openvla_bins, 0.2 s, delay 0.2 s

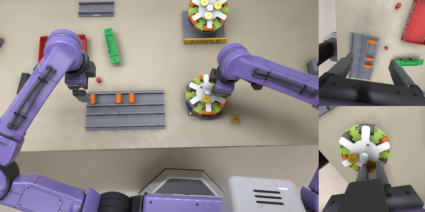R 195 -55 919, 0 28 96, 21 -94 28, 24. L -219 -69 843, 0 28 96, -3 -96 28, 94. Base. Camera 963, 0 -29 -96

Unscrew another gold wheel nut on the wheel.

126 126 128 128 104 46 56 128 128 128 128 128 128 255 128 128 128
